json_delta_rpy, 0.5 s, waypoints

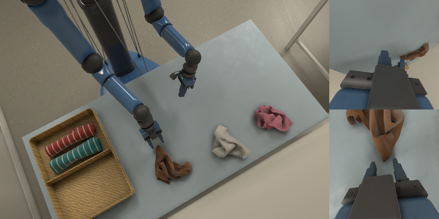R 675 -74 47, 50 0 -86, 0 -100 0, 48. L 524 161 89, 30 -43 -85, 91 -13 39, 0. Base. Camera 932 -107 1318, -29 12 -95, 49 87 -4

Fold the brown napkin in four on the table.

{"right": {"position": {"x": 15.9, "y": 0.4, "z": -25.8}, "rotation": {"roll": 0.0, "pitch": 0.0, "yaw": 0.1}}, "left": {"position": {"x": 0.2, "y": 0.0, "z": -0.2}}}
